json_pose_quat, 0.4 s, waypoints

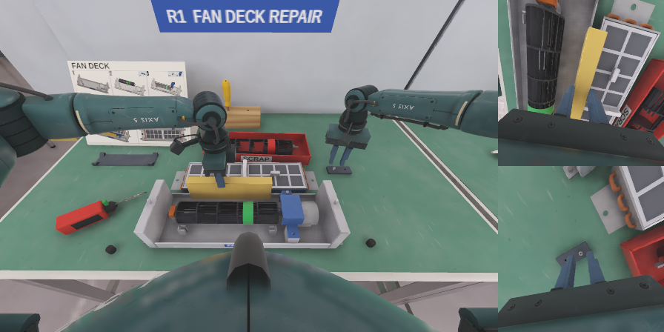R 545 -294 52, -9 -1 -100, 31 95 -4, 23. L 437 75 90, -1 -1 -100, 100 0 -1, 25. Base. Head 0 47. Camera 109 0 495, 68 0 -73, 0 -100 0
{"right": {"position": [0.545, -0.294, 0.052], "rotation": [0.042, -0.159, -0.986, 0.013], "gripper": 0.023}, "left": {"position": [0.437, 0.075, 0.090], "rotation": [0.001, 0.709, 0.705, -0.009], "gripper": 0.025}, "base": [0.000, 0.000, 0.000], "head": [-0.002, 0.821]}

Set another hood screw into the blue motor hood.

{"right": {"position": [0.543, -0.296, 0.027], "rotation": [0.041, -0.157, -0.987, 0.012]}, "left": {"position": [0.430, 0.075, 0.149], "gripper": 0.000}, "head": [0.001, 0.820]}
